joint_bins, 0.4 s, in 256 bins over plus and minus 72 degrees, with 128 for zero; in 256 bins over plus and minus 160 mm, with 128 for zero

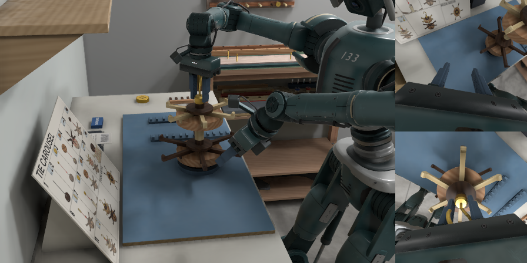R joints 101 41 -88 103 -80 97 23, 448 -166 242, 0 0 -100, 63 -77 0, 31. L joints 120 53 -125 127 -103 36 33, 446 113 196, 43 -47 -78, -74 -67 -1, 52. Torso joints 444. Base. Camera 759 1068 756, -22 -87 -44, -97 24 1

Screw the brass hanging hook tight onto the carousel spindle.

128 128 128 128 128 128 128 143 128 128 128 128 128 128 128 122 128 128 128 128
